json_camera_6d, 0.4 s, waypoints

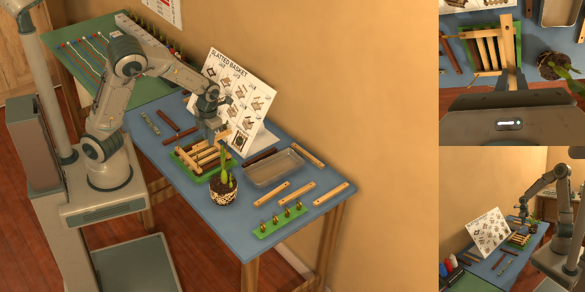R -38 -23 1737, 2 74 67, 59 53 -61, 17. Base. Camera 1298, -2 -75 -66
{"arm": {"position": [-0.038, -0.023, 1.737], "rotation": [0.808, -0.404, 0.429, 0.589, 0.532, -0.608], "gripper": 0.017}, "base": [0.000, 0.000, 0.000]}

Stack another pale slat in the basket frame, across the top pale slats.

{"arm": {"position": [-0.039, 0.009, 1.761], "rotation": [0.809, -0.399, 0.432, 0.588, 0.536, -0.606], "gripper": 0.000}, "base": [0.000, 0.000, 0.001]}
